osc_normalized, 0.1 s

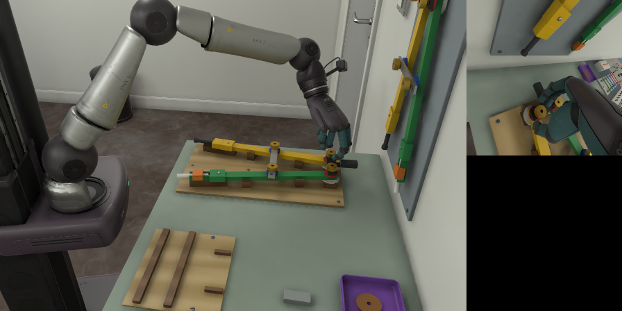R 665 18 68, 0 0 -100, 40 -92 0, 35, tips 15 23 124, 24 72 125, 6 73 125, -10 41 61, -22 40 54. Base. Camera 334 -785 593, 9 83 -54, 99 -12 -1

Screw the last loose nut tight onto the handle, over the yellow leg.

[0.004, -0.009, 0.011, 0.001, 0.005, 0.304, 0.28, 0.000, 0.000, 0.000, 0.000, 0.000, 0.000, 0.000, -0.007, -0.001, 0.000, 0.000, 0.000, 0.000, 0.000, 0.000, 0.000, 0.000, 0.000]
